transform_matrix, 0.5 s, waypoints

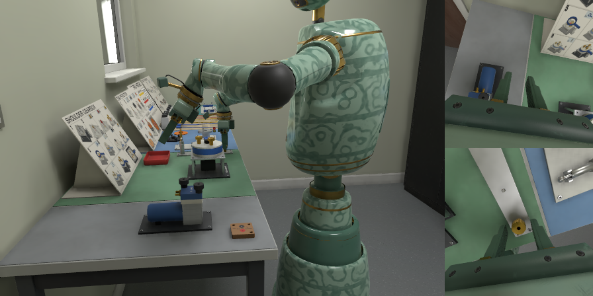R 429 -221 857, 0 0 -100, 11 -99 0, 44. L 477 347 1038, 56 13 -82, 24 -97 0, 28. Base. Camera 115 1210 1268, 21 -94 -28, -98 -21 -3
right matrix: 0.994 0.111 -0.002 0.429 0.111 -0.994 0.001 -0.221 -0.002 -0.002 -1.000 0.857; gripper: 0.044
left matrix: 0.797 0.237 0.556 0.477 0.197 -0.971 0.132 0.347 0.571 0.005 -0.821 1.038; gripper: 0.028
base: 0.000 0.000 0.000

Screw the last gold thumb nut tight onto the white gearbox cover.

right matrix: 0.995 0.102 0.006 0.429 0.102 -0.995 -0.003 -0.221 0.005 0.004 -1.000 0.863; gripper: 0.000
left matrix: 0.797 0.237 0.556 0.477 0.197 -0.971 0.132 0.347 0.571 0.005 -0.821 1.037
